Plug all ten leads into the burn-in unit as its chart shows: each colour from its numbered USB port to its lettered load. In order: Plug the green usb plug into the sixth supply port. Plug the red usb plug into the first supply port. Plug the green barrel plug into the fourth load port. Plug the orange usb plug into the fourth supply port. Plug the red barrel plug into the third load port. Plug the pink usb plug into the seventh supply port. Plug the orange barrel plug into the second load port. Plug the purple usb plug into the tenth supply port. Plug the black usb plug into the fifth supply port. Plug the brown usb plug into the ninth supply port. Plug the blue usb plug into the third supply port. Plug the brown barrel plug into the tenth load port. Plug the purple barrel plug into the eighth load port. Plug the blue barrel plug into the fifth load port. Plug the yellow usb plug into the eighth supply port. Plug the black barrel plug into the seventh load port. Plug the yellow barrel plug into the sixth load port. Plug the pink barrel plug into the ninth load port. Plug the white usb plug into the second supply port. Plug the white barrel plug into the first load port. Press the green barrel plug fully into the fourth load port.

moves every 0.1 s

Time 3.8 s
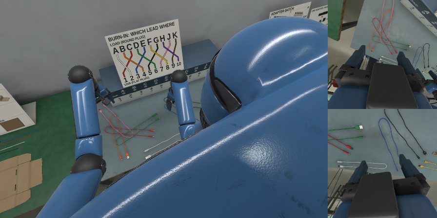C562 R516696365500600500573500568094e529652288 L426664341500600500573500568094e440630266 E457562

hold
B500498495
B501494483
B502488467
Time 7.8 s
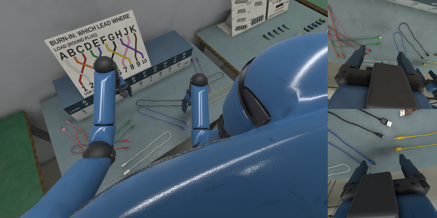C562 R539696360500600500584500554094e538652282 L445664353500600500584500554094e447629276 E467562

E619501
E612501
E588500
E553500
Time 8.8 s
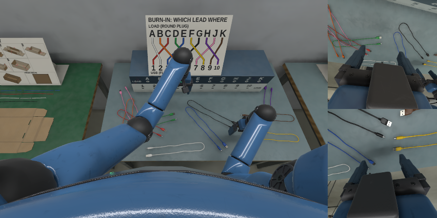C562 R600696319500600500600500500094e557652254 L517664364500600500600500500094e477629299 E500562

R491495504500500500460 L490502500505500497500
R480492508500501500460 L478504500509500495500
R469492511500504499460 L465505500508500497500
R462493514501508498460 L457506500506500501500
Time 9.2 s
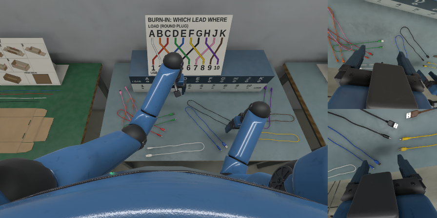C562 R592693323501600500600499497077e556652253 L508666364504599509600496500094e470636293 E500562

R457496517502514496460 L452508501504500502500
R456497519503519495463 L450509502503499503500
R455498519504521495500 L449509502503499503500
R455499519504522495500 L449509501504500502500
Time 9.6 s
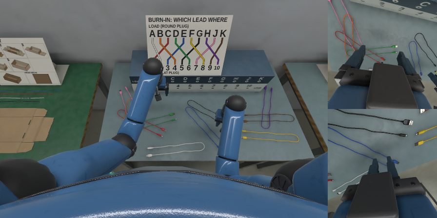C562 R573692330509600503596492472026e554652252 L487669364501599515600499500094e460642286 E500562

R454500519504523495500 L449509500506500501500
R454501519505522495500 L449509501507500501500
R454501519506522495500 L448508501508500501500
R454502519507522495500 L449508501508500500500
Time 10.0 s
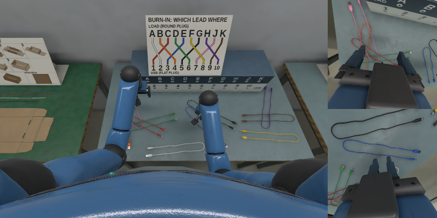C562 R555692337517598505582488444026e552651258 L467673365500597524600500500094e451647277 E500562

R454503519507522496500 L451508501507500500500
R454504519507521496500 L454508501507499501500
R455505519508521496500 L460507501506499501500
R455506518509521496500 L466506500505500500500
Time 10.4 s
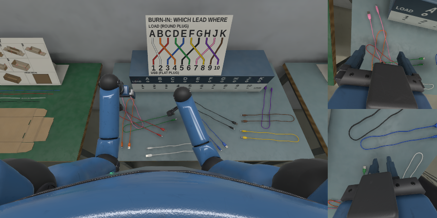C562 R533694347528596508555491417026e545649268 L444677365500594535600500501094e445649269 E500562

R457507517508520497500 L473504500
R461509516508518498500 L479503500
R466511514506513498500 L489502501
R472512511504507499500
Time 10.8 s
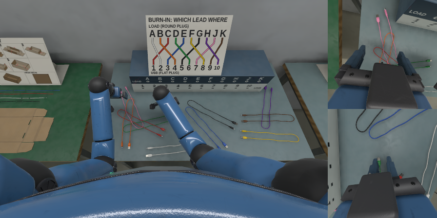C562 R515698354536593510531498405026e535644279 L435678365501593537600499500094e444649268 E500562

R481513508502503500500
R489513504
R495508501 L500499499
R498502500
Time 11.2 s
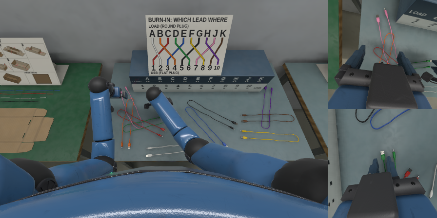C562 R509703356537592511528500404026e531642283 L435678365500593537600500500094e443649268 E500562

hold
hold
R501509500
R502517500
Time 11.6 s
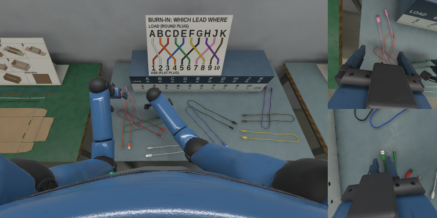C562 R509706356536593511529500404026e531642283 L435678365500593537600500500094e443649268 E500562

R503519500
R502517500500500501500
R501514500
R500510500
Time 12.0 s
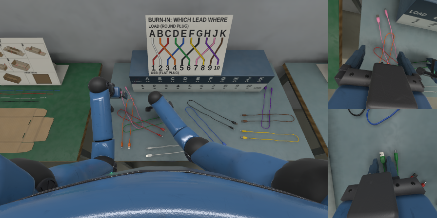C562 R510712356536593510529500404026e531641284 L435678365500593537600500500094e443649268 E500562

R500507500
R500505500
hold
R500502500500500500474
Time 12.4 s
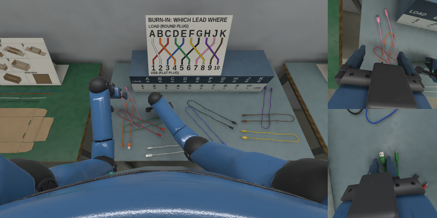C562 R510714357536593511529500404026e531641285 L435678365500593537600500500094e443649268 E500562

hold
hold
hold
hold
hold
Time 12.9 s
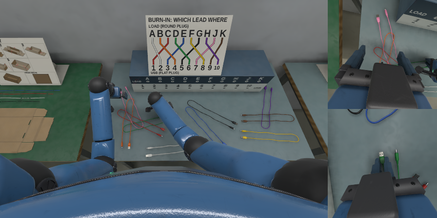C562 R510714356536593510529500404013e530641285 L435678365500593537600500500094e443649268 E500562

hold
hold
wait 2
R503492500 L510502495500503501460
R507481501500499500500 L521504489498508502460
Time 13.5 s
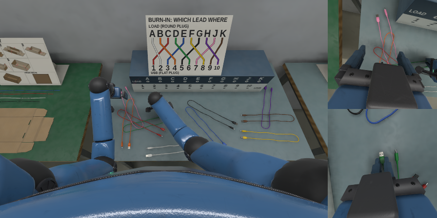C562 R510713356536593511529500404013e531641284 L436679364500593537600500499094e444650267 E500562

R516473504499494501500 L528505486496517503460
R525472507498487502500 L530506484494525504460
R532476510498480503500 L529506484493529504460
R536481513498474503500 L528507485494530504466
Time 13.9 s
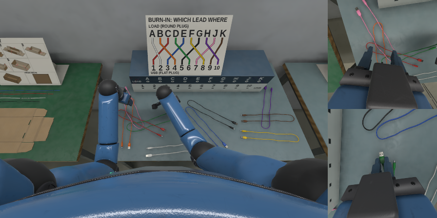C562 R520702359530594515546499411013e538645279 L449681358506596528594504465048e446650265 E500562

R537486515498472502500 L528507486494529502500
R538489516499472502500 L528507485494529501500
R539492517500472501500 L528507485496530500500
R539495519501472501500 L528508485496530499500
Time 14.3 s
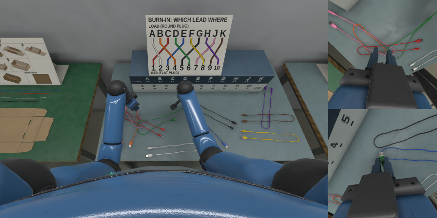C562 R535697365519596522576500435013e546647275 L460684352513598518573503431026e447650265 E500562

R537499521502472500500 L528508485497530499500
R536502523503471499500 L527508485497530498500
R533505525504472499500 L527509485498529497500
R528509527504474499500 L527509486498529496500
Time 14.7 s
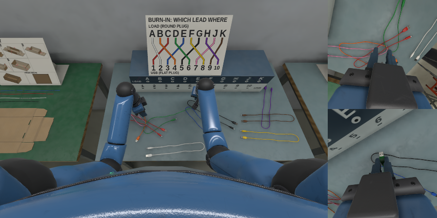C562 R551697375507595531596502472013e552647278 L472688346520598505534498406026e449650266 E500562

R521511527504479498500 L527510486499530495500
R515512525503486498500 L527511486500530494500
R508511520502493499500 L526512486500529493500
R503509515 L526513486500528492500
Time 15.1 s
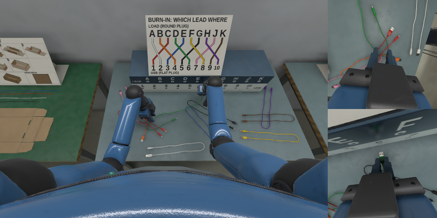C562 R559703387500593537600500500013e555643286 L485693338528596492483496401026e450650266 E500562

R501505508 L525515486501524492500
R500501503 L522517487501518494500
L516518491501510497500
R500499499500499500500 L510517495
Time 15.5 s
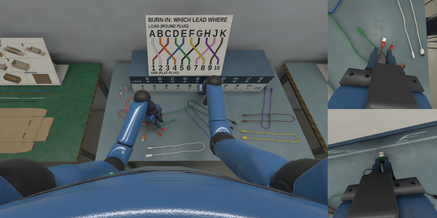C562 R560704390500593537600500500013e556642288 L495701333533593484457500410026e452650266 E500562

L505510497500500499500
hold
L499500500500500500500
hold
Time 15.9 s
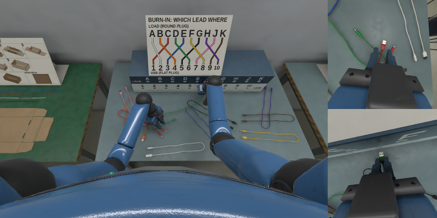C562 R560704390499593537600500501013e556642288 L496704333533593484456500410026e452650266 E500562

hold
R500499503
R500499505
R500499506
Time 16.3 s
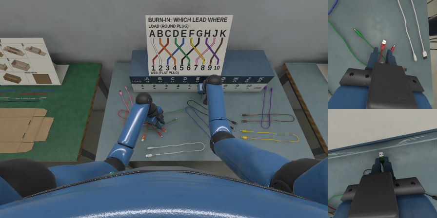C562 R560704391499593537600500501013e556642290 L496704333533593484456500410026e452650266 E500562

R500500505
R500500505501501499500
R500499505
R500499504500500500500
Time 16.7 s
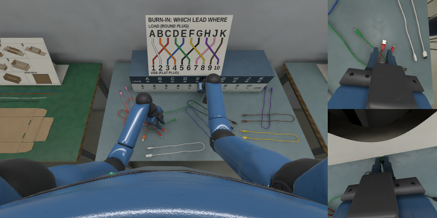C562 R560704393500593538600500500013e556641291 L496704333533593484456500410026e452650266 E500562

R500499506
R500500507
R500500507
R500500507
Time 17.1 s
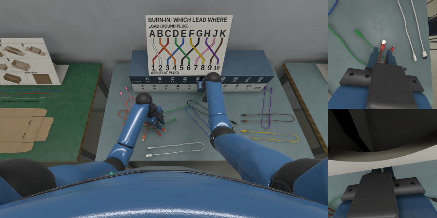C562 R560704395500593537600500500013e556640294 L496704333533593484456500410026e452650266 E500562

R500500508
R501500510
R501500511
R500500509
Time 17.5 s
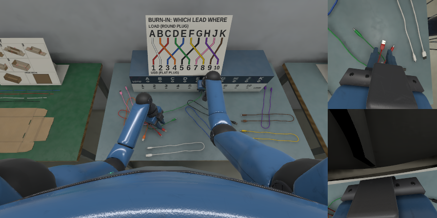C562 R560704397500593536600500500013e556638297 L496704333533593484456500410026e452650267 E500562

R500500507
R500500504
R500500502
R500500499
